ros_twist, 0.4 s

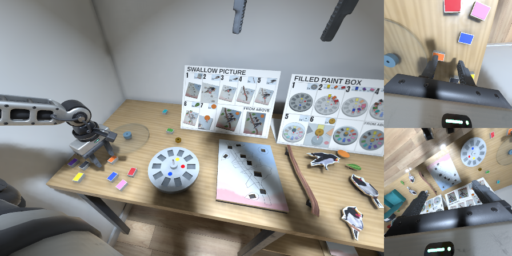R 402 29 475, 0 0 -100, 0 100 0, 110. L 282 474 54, 0 0 -100, -100 1 0, 47. Base. Head 25 42. Camera 116 35 510, 67 32 -67, 42 -91 0

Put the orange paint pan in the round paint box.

right_twist: {linear: {x: 0.000, y: 0.000, z: 0.000}, angular: {x: 0.00, y: 0.00, z: 0.00}}
right_gripper: {position: 0.110}
left_twist: {linear: {x: 0.001, y: 0.001, z: -0.006}, angular: {x: 0.00, y: 0.00, z: 0.02}}
left_gripper: {position: 0.047}
cmd_vel: {linear: {x: 0.000, y: 0.000}, angular: {z: 0.000}}
head: {pan: 0.00, tilt: 0.00}
